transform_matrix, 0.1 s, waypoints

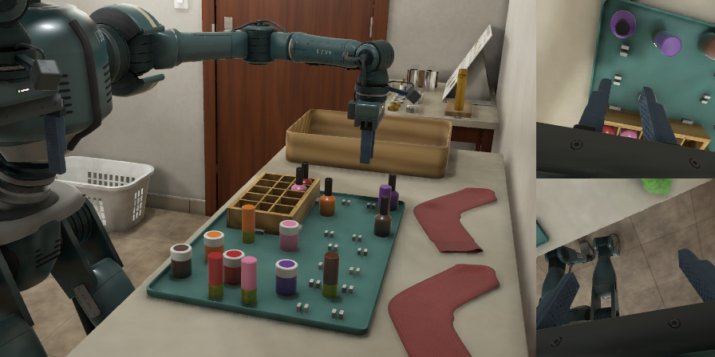R 310 -301 270, 0 0 -100, 0 -100 0, 110. L 496 440 127, -1 0 -100, 17 -98 0, 32. Base. Camera 886 -786 520, -43 84 -33, 89 46 2
right matrix: 1.000 -0.001 0.001 0.310 -0.001 -1.000 0.000 -0.301 0.001 0.000 -1.000 0.270; gripper: 0.110
left matrix: 0.985 0.175 -0.006 0.496 0.175 -0.985 -0.003 0.440 -0.007 0.002 -1.000 0.127; gripper: 0.032
base: 0.000 0.000 0.000

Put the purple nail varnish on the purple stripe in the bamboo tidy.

right matrix: 1.000 -0.001 0.000 0.310 -0.001 -1.000 0.000 -0.301 0.000 0.000 -1.000 0.270
left matrix: 0.986 0.169 0.001 0.546 0.169 -0.986 0.000 0.466 0.001 0.000 -1.000 0.111
